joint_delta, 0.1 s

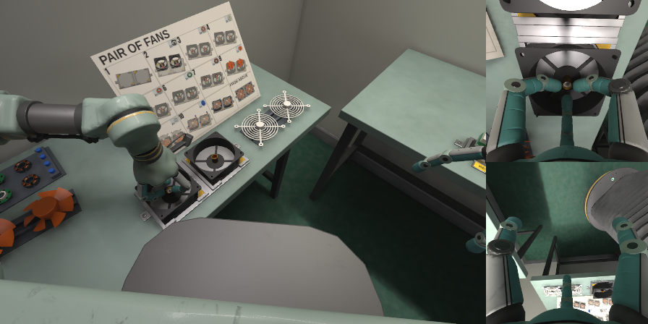R joints 110 80 -91 137 -117 125 91, 297 -356 195, 0 0 -100, -24 97 0, 142, tips 0 -82 147, 71 41 147, -71 41 147. L joints 82 52 -96 134 -134 102 -48, 354 215 35, 0 0 -100, -16 -99 0, 21, tips 0 19 132, 16 -9 133, -16 -9 133. Torso joints 319. Base. Camera 97 5 543, 57 5 -82, 8 -100 0

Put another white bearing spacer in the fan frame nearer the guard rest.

R500500500501500500501500 L544551514514544519450501t500500500i500499500m500500500 B500500500
